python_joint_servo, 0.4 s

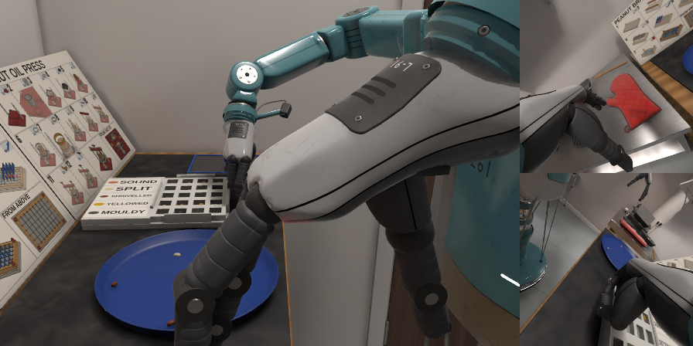R joints 91 91 -101 108 124 -52 -72, 379 -379 43, 2 5 -100, 35 93 5, 0, tips 18 38 106, 19 52 107, 7 44 67. L joints 78 56 -41 132 66 -106 60, 446 244 237, 0 0 -100, -100 0 0, 96, tips 15 12 123, 21 -106 124, 4 -106 125. Torso joints 281. Base. Camera 517 422 391, -20 -92 -35, -98 21 0
right.servo_j([1.588, 1.597, -1.771, 1.884, 2.166, -0.907, -1.251])
right.gripper.move(0.000)
right.move_thumb(0.018, 0.038, 0.106)
right.move_index(0.019, 0.052, 0.107)
right.move_middle(0.007, 0.044, 0.067)
left.servo_j([1.353, 0.975, -0.716, 2.308, 1.150, -1.849, 1.042])
left.gripper.move(0.096)
left.move_thumb(0.015, 0.012, 0.123)
left.move_index(0.021, -0.106, 0.124)
left.move_middle(0.004, -0.106, 0.125)
torso.move(0.281)
base.move(0.000, 0.000, 0.000)

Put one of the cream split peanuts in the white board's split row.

right.servo_j([1.572, 1.524, -1.741, 1.589, 2.290, -1.056, -1.451])
right.move_thumb(0.018, 0.041, 0.105)
right.move_index(0.019, 0.051, 0.106)
left.servo_j([1.353, 0.974, -0.716, 2.307, 1.149, -1.849, 1.041])
